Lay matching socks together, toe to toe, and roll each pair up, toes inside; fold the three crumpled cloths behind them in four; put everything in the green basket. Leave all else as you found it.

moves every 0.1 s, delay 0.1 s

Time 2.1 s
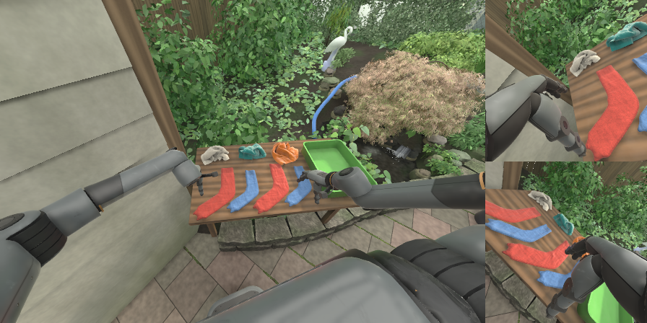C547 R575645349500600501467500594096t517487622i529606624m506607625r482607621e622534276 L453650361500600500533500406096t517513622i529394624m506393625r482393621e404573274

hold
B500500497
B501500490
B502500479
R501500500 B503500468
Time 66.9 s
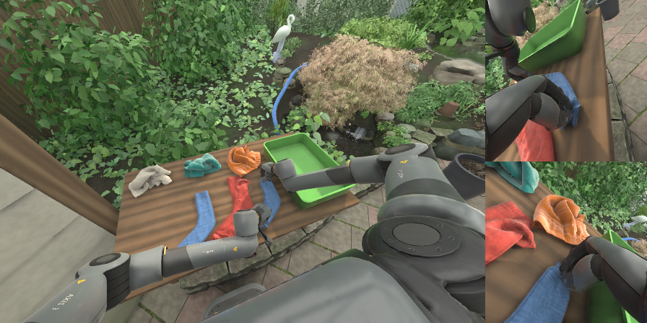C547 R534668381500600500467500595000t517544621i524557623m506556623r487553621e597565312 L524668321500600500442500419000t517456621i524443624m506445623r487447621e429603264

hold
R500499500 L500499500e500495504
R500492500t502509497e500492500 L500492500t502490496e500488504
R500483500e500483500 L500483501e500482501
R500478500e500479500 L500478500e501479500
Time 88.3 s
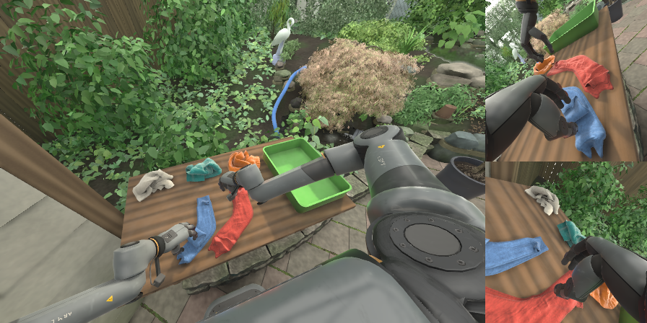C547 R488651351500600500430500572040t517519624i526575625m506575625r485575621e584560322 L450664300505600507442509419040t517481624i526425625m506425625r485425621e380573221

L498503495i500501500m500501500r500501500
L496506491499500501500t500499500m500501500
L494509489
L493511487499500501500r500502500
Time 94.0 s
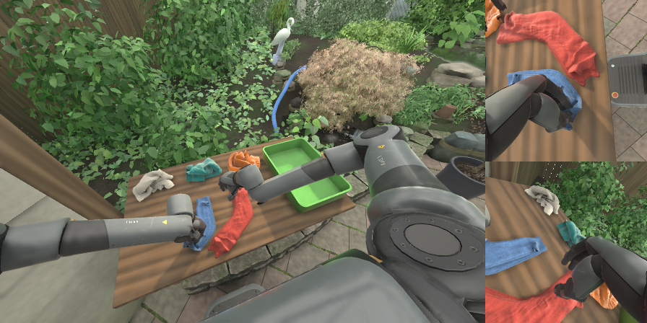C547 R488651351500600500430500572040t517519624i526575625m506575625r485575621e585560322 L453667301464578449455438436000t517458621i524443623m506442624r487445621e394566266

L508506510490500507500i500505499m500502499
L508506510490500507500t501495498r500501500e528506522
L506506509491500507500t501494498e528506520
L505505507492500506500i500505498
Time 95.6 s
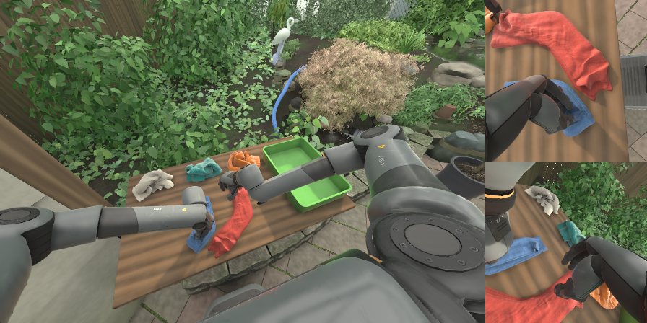C547 R488651351500600500430500572040t517519624i526575625m506575625r485575621e585560322 L459671310464579450454439436012t517467623i525439624m506438625r486439621e404570275

L502502503512500492500t500505500i500496500m500496500r500495500
L502501503512500491500t500501500i500499500m500499500r500499500
L502501503512500491500t500503500i500497500m500497500r500497500
L502501504513500491500m500498500r500498500
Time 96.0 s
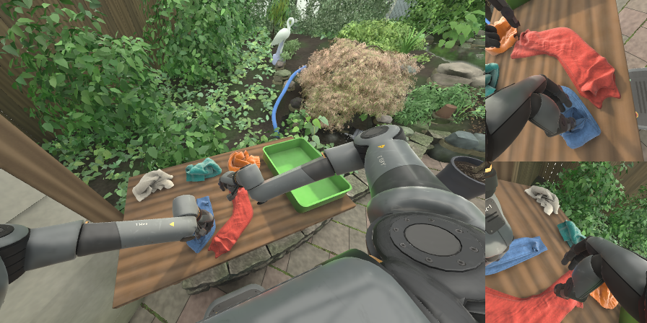C547 R488651351500600500430500572040t517519624i526575625m506575625r485575621e584560322 L461672312475591466447458426021t517472624i525435625m506435625r486434621e397571267

L502501504513500491500t500503500i500497500m500497500r500497500
L503502504513500491500
L502502503512500491500t500503500i500497500m500497500r500497500
L501502502511500492500
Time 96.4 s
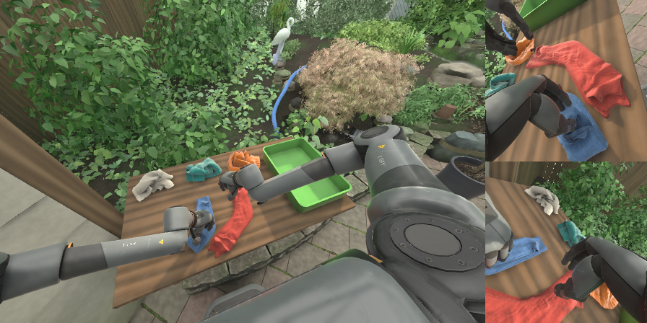C547 R488651351500600500430500572040t517519624i526575625m506575625r485575621e585560322 L463673314488598484443480420026t517474624i525432625m506432625r486432621e392576258

L501502502510500493500t500503500i500497500m500497500r500497500
L500502501508500494500
L500501500506500495500
L500502500505500497500t500502500i500499500m500499500r500499500
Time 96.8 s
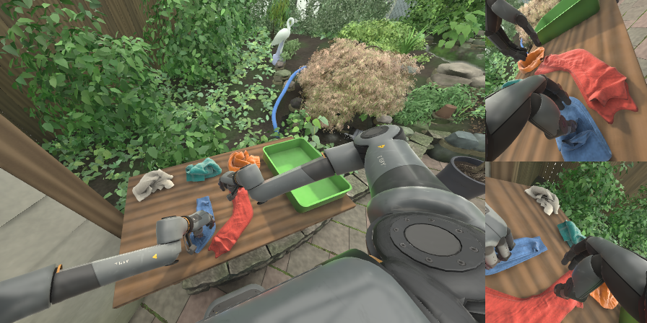C547 R488651351500600500430500572040t517519624i526575625m506575625r485575621e585560322 L463674315498600497442496419032t517477623i526429625m506429625r485429621e389581248

L500502500504500498500t500501500
L500501500503500498500
L499501499502500499500
hold
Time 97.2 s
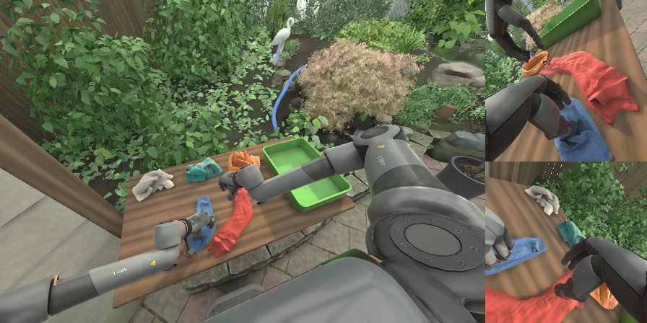C547 R488651351500600500430500572040t517519624i526575625m506575625r485575621e584560322 L463674315501600502442503419034t516478623i526428625m506428625r485428621e389585243

L500500500
hold
Lt500501500i500499500m500499500r500499500
L501497500
L501493501501500499500t500502500i500498500m500498500r500498500
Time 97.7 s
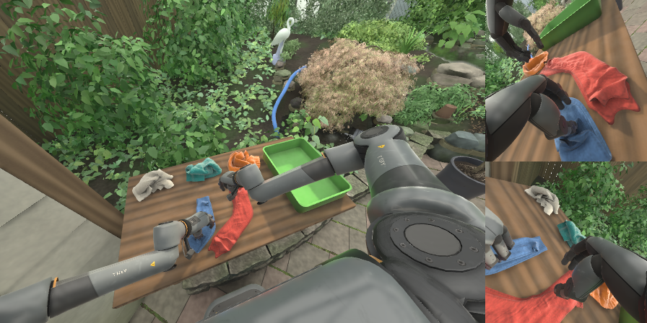C547 R488651351500600500430500572040t517519624i526575625m506575625r485575621e584560322 L463674315501600503442503419034t516479623i526428625m506428625r485427621e389585242

L500491501e497494500
L501490500501500499500t500502500i500498500m500498500r500498500e496493500
L501490501502500499500
L500491500502500499500t500503500i500498500m500498500r500498500
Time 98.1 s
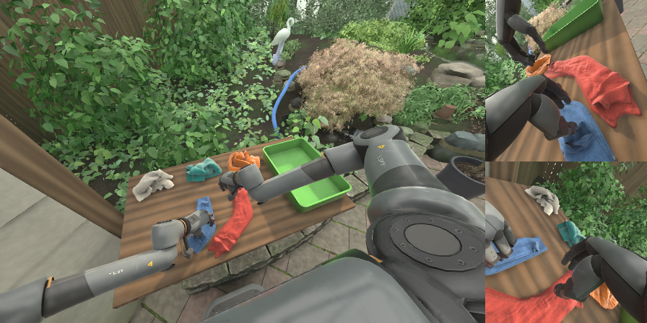C547 R488651351500600500430500572040t517519624i526575625m506575625r485575621e584560322 L464671316503600505442505419038t516480623i526426625m506426625r485425621e388583242

L498492497501500499500i500498500m500498500r500498500
L497493494501500498500i500498500m500498500
L494494491502500498500t500503500i500497500m500497500r500497500
L491495489503500499500
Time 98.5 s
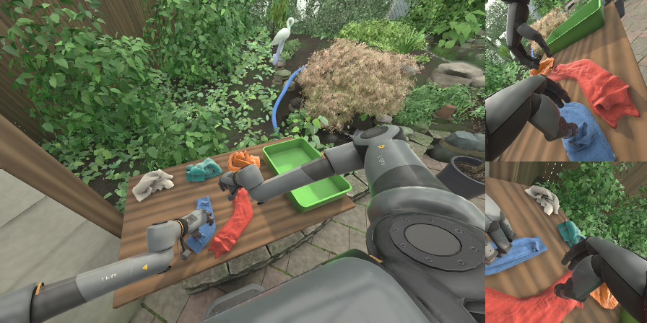C547 R488651351500600500430500572040t517519624i526575625m506575625r485575621e584560322 L463667314505600507442509419043t516483623i526424625m506423625r485423621e386582239

L490496487502500499500t501504500i500496500m500496500r500496500
L491496486502500498500t501502500i500498500m500498500r500498500
L492496488502500498500t500504500i500496500m500496500r500496500
L493498491t500503500
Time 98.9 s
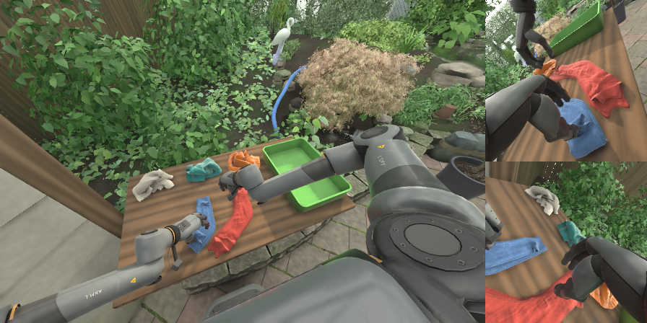C547 R488651351500600500430500572040t517519624i526575625m506575625r485575621e585560322 L459665309507599510442513419050t517486623i527420625m506420625r484420621e384581230

L497499495
hold
hold
L498501498501500500500t500498500i500501500m500501500r500501500
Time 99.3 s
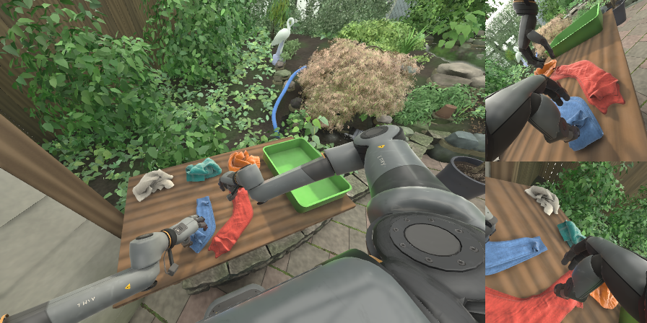C547 R488651351500600500430500572040t517519624i526575625m506575625r485575621e584560322 L458665307508599511442513419055t517489623i527418625m506417625r484417621e383580227

L496503496t500496500i500502500r500504500
L495504494t500492500i500504500m500502500
L494504492500501499500t500495500i500504500m500505500r500504500
L494505491i500505500m500505500r500504500
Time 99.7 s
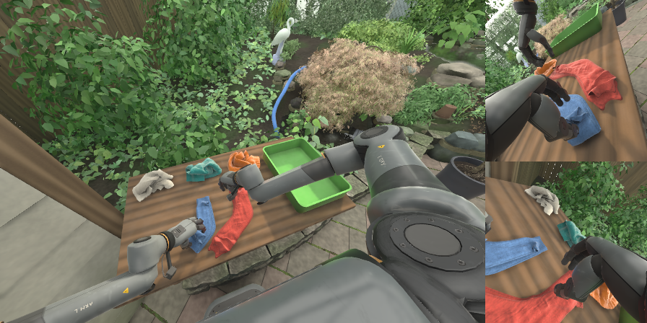C547 R488651351500600500430500572040t517519624i526575625m506575625r485575621e585560322 L456666305508599512442514420048t517484624i527420625m506419625r485421621e383580224

L493506491t500497500i500505500m500505500r500505500
L494506492501501500500t500501500i500501500m500501500
L495507493t500496500i500502500m500502500r500505500
L496507495t500499500i500502500m500503500r500503500
